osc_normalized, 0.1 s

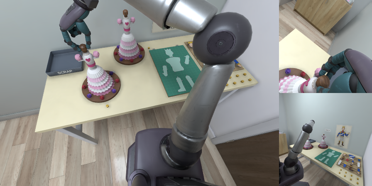R 379 383 265, 0 0 -100, -29 96 0, 19, tips 14 30 124, 24 63 125, 6 64 126, -10 40 59, -21 40 54. Base. Camera 9 156 547, 52 2 -86, 3 -100 0

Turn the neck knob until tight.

[0.012, 0.002, -0.006, -0.001, 0.003, 0.000, 0.92, 0.000, 0.000, 0.000, 0.000, 0.000, 0.000, 0.001, -0.002, -0.006, 0.000, 0.003, -0.006, -0.001, 0.004, -0.007, 0.000, 0.000, 0.000]
